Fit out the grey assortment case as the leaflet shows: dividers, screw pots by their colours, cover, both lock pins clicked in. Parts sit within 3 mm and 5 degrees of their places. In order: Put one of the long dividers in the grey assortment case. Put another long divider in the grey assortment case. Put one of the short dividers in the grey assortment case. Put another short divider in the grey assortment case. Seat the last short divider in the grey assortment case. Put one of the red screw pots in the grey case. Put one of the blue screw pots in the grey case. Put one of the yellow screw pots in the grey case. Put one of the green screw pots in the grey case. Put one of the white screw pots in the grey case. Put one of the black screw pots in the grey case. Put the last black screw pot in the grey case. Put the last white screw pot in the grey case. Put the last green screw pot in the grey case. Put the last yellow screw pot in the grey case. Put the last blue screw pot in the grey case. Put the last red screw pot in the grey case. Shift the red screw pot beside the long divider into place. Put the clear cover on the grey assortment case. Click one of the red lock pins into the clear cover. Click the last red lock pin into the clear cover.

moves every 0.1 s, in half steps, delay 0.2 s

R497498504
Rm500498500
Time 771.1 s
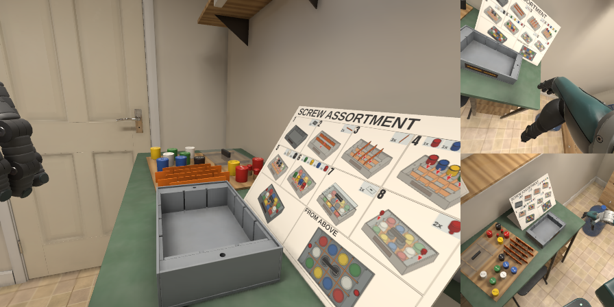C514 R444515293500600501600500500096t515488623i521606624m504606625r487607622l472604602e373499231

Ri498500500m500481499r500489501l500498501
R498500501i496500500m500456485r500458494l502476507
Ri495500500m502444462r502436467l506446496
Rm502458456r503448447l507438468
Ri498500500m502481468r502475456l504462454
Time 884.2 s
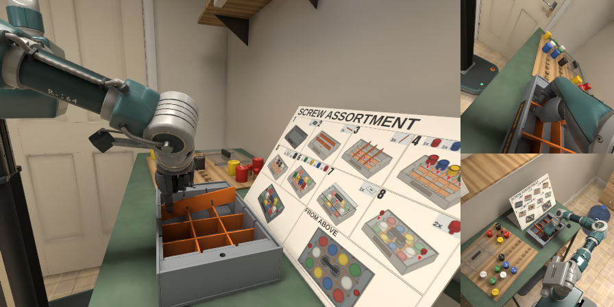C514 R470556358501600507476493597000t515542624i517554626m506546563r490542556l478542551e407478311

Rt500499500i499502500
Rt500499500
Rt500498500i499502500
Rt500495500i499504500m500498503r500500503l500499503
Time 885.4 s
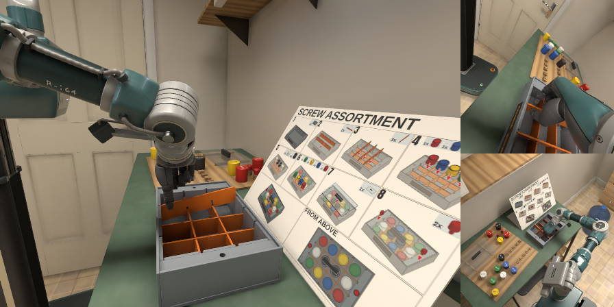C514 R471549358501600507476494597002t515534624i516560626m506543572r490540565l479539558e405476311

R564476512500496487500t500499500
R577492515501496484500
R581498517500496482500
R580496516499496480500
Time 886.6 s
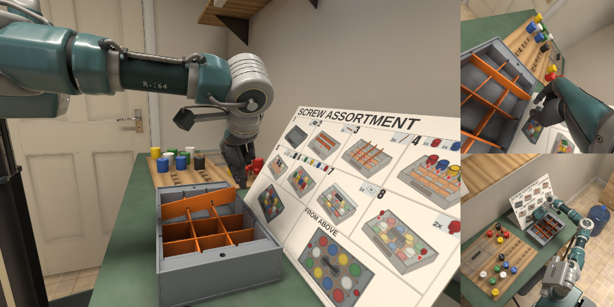C514 R507542364526596509470500595004t515533624i516560626m506544574r490540566l479539559e425488322

R496500502t504502500i499505501m500500501
Rt527512497i499522501m499502517r500499507l500500502
Rt545530485i503556492m497527544r499507532l500500514
Rt545546469i509571476m495579544r495547553l492522540
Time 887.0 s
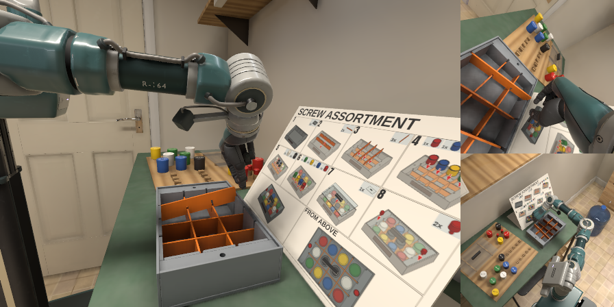C514 R507542364527596508470500595005t522535624i515567627m506543578r490540567l479539560e425488322

Rt522554458i508553476m496605509r493592534l483565537
Rt498545462i508527481m501582484r494592503l481577514
Rt492525478l487562487
Rt494507494i503496503m503507494l496526484
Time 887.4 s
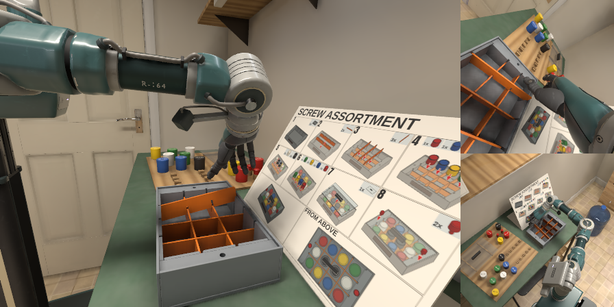C514 R507542364527596508470500595032t567593582i523636604m502643611r483621616l463594604e425488322

Rt498496506i499459518m501481513r501494504l500507494
Rt497483517i496416502m500424519r503446517l503479513
Rt487473522i495413462m501394482r506405491l512435510
Rt476471519i497446445m501415446r506413452l517420478
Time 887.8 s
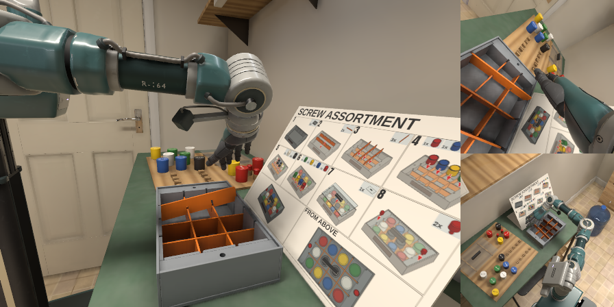C514 R507542364527596508470500595000t560596583i524595619m504625621r484623614l460616592e425488322

Rt479479511m501462445r503452443l513443454
Rt486492503l509480460
Rt496496501i500501496m500500493r501500490
Rt499498501m500501495r500501494l501500495
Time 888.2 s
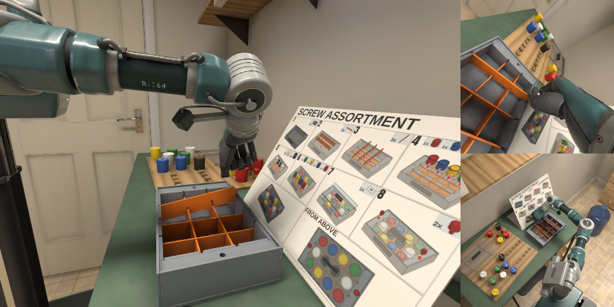C514 R507542364527596508470500595000t536568602i521541565m505540569r490536565l477537561e425488322

R488498499499506503500l500501496
R472498494500514509500t501498500r500501496
R469498491501516511500t500499500
R479498495t499500500
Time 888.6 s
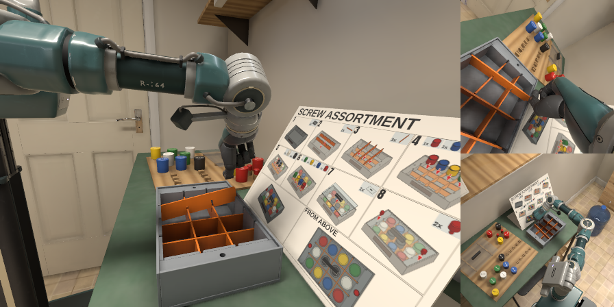C514 R505542364524597507474499597000t535566602i521542564m505541564r490537559l478538555e423487321

hold
Rt499500500
hold
Rt500499501i500497503
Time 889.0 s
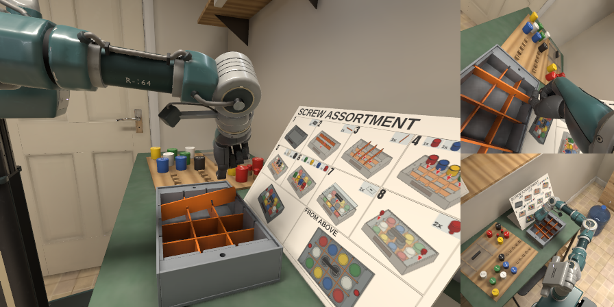C514 R502543363522597507478498598000t535565602i521542564m505541564r490538558l478538555e421486320

Rt499488511i500494526m500500502r500500501
Rt493462523i500512553m501501505r500500502l500500501
Rt483435520i498551558m501500506r500501505l501500502
Rt483442510i497563538m501502508l501501503
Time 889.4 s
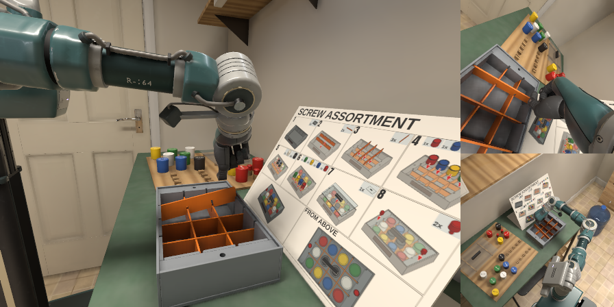C514 R502542363522597507478498598000t535551614i520535588m506541566r490538559l478538555e421486319

Rt487457499i496553508m500503506l501500502
Rt493480497i496524497
Ri497510497r500501501l500500501
hold
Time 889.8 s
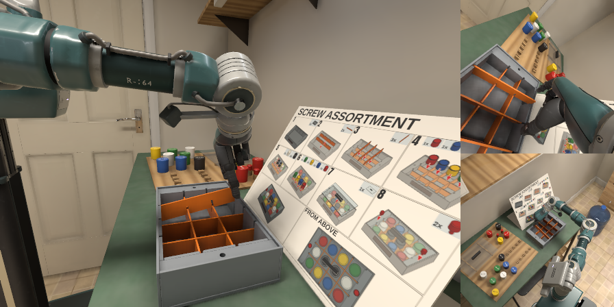C514 R502542363522597507478498598068t517490624i517603625m506543574r490539563l479538558e421486319

Rr500501501
Rr500501501l501501501
R498506501r500501501
R502520499r500501501l500501501
R504530498r500500501
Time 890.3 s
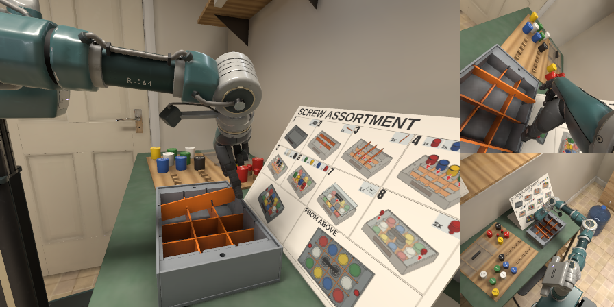C514 R502542363522597507478498598072t515488623i515606624m506544574r490540565l479539559e421487320

R504534498
R500534500
R496532502
R496526502
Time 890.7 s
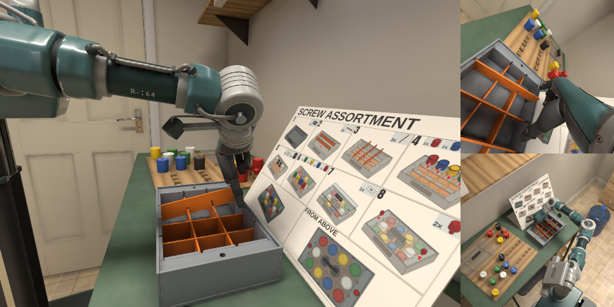C514 R504549362522597507478498598072t515488623i515606624m506544574r490540566l478539560e423489321

R498518501
R498512501
R498510501
R499512503500500500500
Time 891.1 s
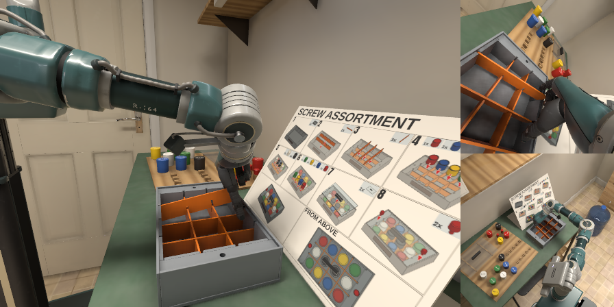C514 R504554363522597507478498598072t515488623i515606624m506544574r490540566l478539560e424490322

R501516502
R501520502m500499501
R503522501
R503524501
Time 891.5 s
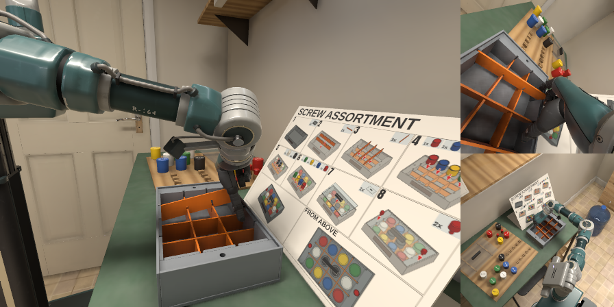C514 R504554363522597509478497597072t515488623i515605624m506544574r490540566l478539560e424491322

hold
Rm500500501
hold
hold
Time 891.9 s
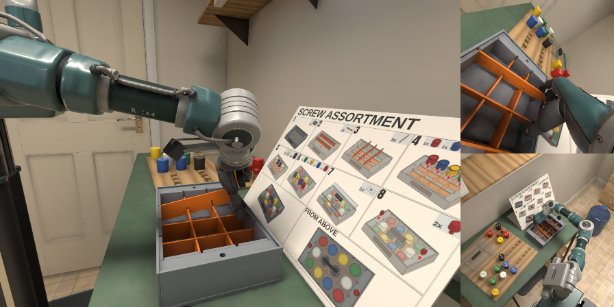C514 R504554363523597510478495597072t515488623i515605624m506543574r490540566l478539560e424491322

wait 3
Ri499501499
hold
Ri499500499
Ri499499500
Ri499497501m500500502
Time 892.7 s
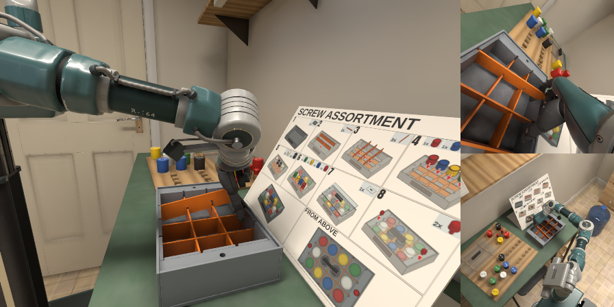C514 R504554363523597510477495597072t515488623i516606623m506543574r490540566l478539560e424491322

Ri499495502
Ri499494502
Ri499493502
Rm500501501
Ri499495501
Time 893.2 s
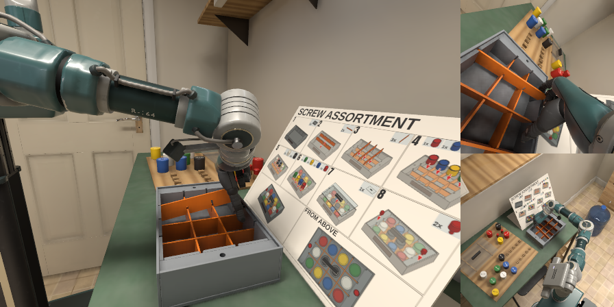C514 R504554363523597510477495597070t515488623i515601625m506543574r490540566l478539560e424491322

R503526501
R504528503
R504530503
R504534503
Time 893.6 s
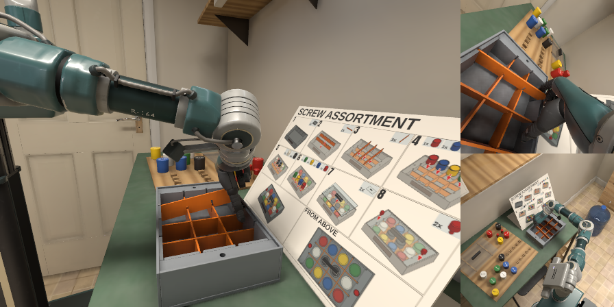C514 R504554363523597510477495597067t515488623i515597626m506544574r490540566l478539560e424491322

hold
Rm499500502
Ri499500500
Rm499500503
R503536501i499500500
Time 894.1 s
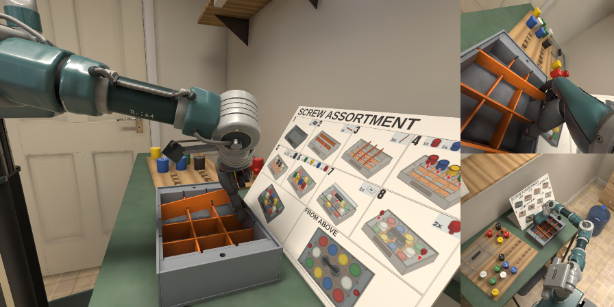C514 R504555363523597511477494597067t515488623i516596626m506544574r490540566l478539560e425491322

hold
Ri498501499
hold
Rm500500502
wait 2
Ri498500500m500500503
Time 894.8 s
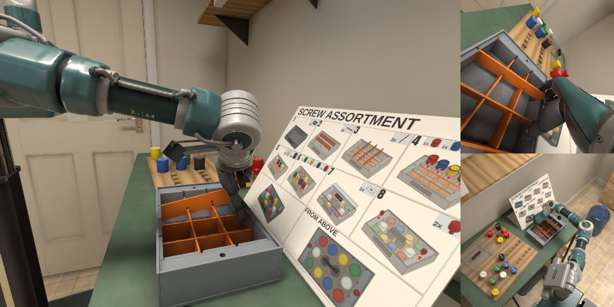C514 R504555363523597511477494597067t515488623i516596626m506543574r490540566l478539560e425491323

hold
Ri498499500
R504538503m500501502
R504540503
R504544503i498499500
hold
R504546503i498498500
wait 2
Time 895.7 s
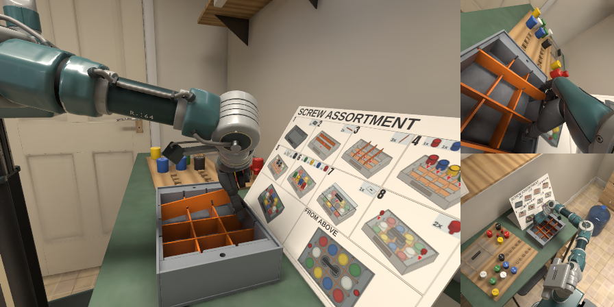C514 R504555363524596512477494597067t515488623i516596626m506543574r490540566l478539560e425492323

Rm500501503
Ri497497501
Rm500501504
hold
R505544502i498498500
